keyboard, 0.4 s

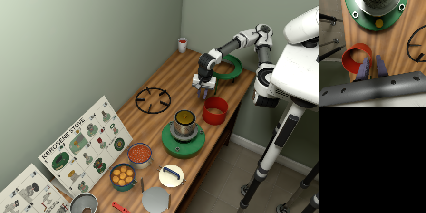R 216 1046 1033, -1 100 -1, -96 0 26, 20. Base. Camera 2042, 0 74 67, 100 1 0

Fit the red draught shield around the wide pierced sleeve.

> d28 f53 w44 e9
